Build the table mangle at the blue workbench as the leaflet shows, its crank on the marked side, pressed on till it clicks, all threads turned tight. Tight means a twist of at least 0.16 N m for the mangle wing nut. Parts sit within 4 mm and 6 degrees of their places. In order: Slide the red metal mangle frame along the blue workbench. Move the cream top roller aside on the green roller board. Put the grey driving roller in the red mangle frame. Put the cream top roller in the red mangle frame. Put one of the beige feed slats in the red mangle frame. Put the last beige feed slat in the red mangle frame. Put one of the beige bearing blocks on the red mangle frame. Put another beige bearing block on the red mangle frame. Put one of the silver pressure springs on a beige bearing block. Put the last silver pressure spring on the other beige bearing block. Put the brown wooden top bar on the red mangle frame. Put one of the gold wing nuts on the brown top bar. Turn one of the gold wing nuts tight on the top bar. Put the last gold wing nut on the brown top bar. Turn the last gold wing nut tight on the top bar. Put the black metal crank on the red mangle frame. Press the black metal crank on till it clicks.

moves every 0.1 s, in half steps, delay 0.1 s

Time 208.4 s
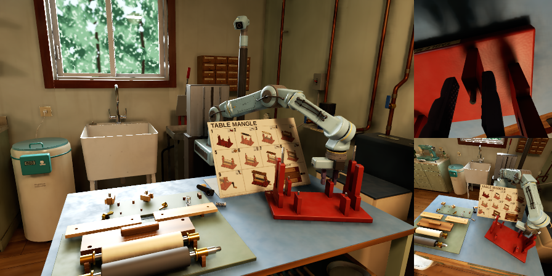C513 R617598478500600500600500495028e573524543

R494516500
R494508500
R498502499
R500500500500500500472
hold
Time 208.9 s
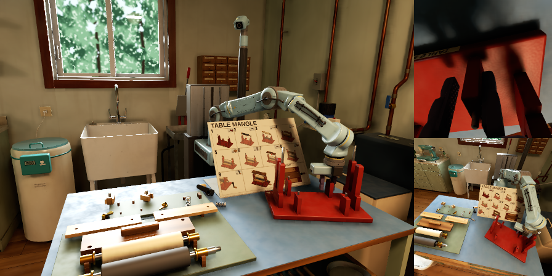C513 R616602478501600500600499495028e573525543

hold
hold
hold
hold
hold
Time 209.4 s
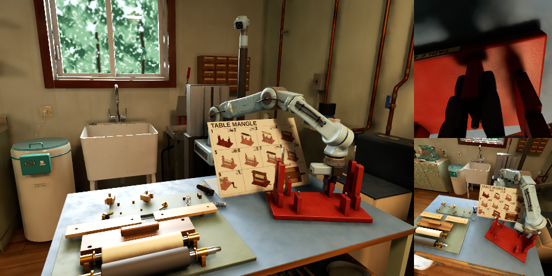C513 R616603478500600500600500495014e573525543

hold
R494496500
R486494498
R480490498
R473488498
R467486498500500500500
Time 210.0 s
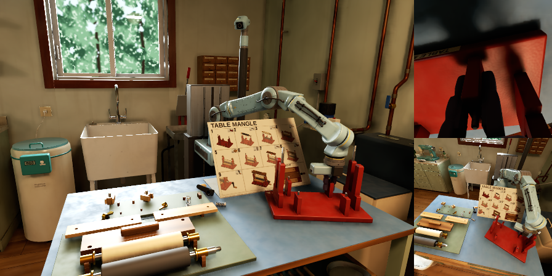C513 R616603478500600500600500496014e573524543

R461484498
R456484498500498500500
R452484499500498500500
R448484498499498502500
R447484495499498502500
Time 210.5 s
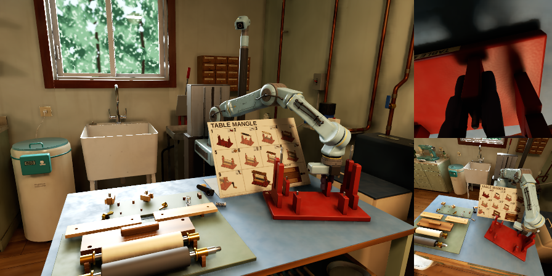C513 R614602480500600500600500499014e571521543

R446484493498498499500
R444484492498498499500
R442484491498498499500
R442484489497500501500
R442484489497498501500
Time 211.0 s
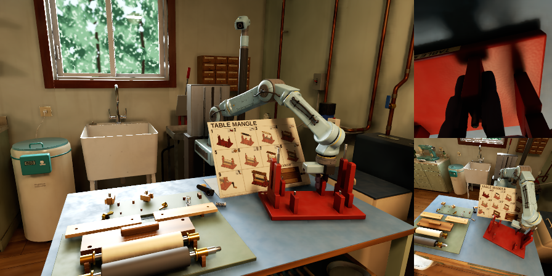C513 R609602482500600501600500506014e569516544

R441484489498500499500
R439484488497500501500
R439484486498498499500
R439484486498500499500
R441486487496500499500
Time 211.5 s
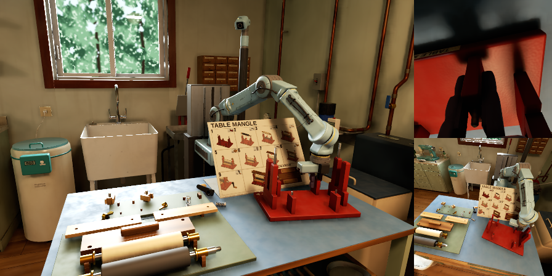C513 R604602484500600501599500512013e566512544

R441486489496498501500
R442486489498500499500
R440486491498498499500
R438486490500498500500
R438486490498498499500
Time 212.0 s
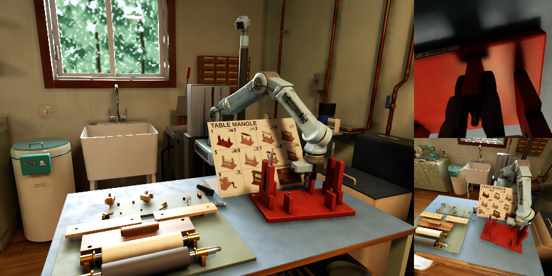C513 R599602485500600501598500519014e562509544

R439486488498498499500
R436486489500498500500
R439486488498498499500
R437486487498498499500
R439486488498500499500
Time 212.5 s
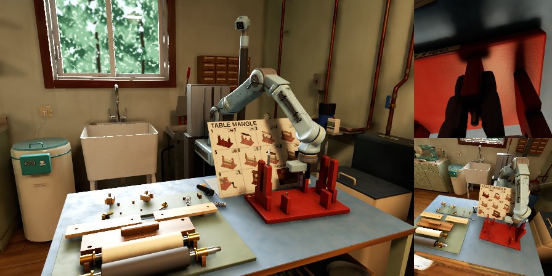C513 R594602487500600501597500526014e559505544

R439486488498498499500
R439486488498500499500
R437486487498498499500
R437486487498498499500
R437486487498498499500
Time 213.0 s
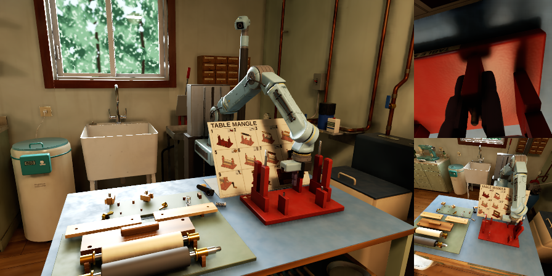C513 R589602488500600501594500533013e555503545

R439486488498498499500
R441486487498500499500
R443486487498500499500
R450486486
hold
